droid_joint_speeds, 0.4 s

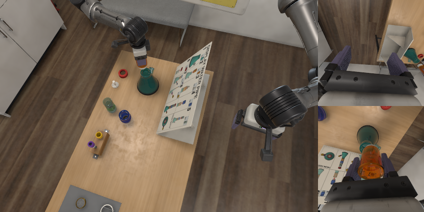R joints 50 55 -67 136 67 -98 132, 342 -220 237, 0 -1 -100, -84 -55 0, 51. L joints 69 41 -51 94 74 -115 44, 562 277 388, 0 0 -100, 0 -100 0, 94. Torso joints 482. Base. Camera 828 97 991, -35 -18 -92, -37 93 -4

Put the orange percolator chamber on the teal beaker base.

[-0.03, -0.15, -0.03, -0.11, -0.10, 0.00, 0.16, 0.51, 0.00, 0.00, 0.00, 0.00, 0.00, 0.00, 0.00, 0.00, 0.000, 0.000, 0.000, 0.000]
